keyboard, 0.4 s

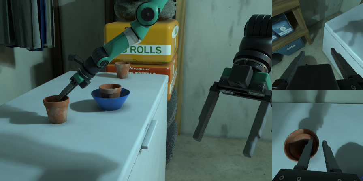R -308 356 1155, -71 69 16, 27 5 96, 30. L 149 227 462, -44 73 -52, -77 0 64, 80. Base. Camera 1318, 0 28 96, 100 1 0

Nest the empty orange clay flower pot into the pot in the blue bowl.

R> f1 x27
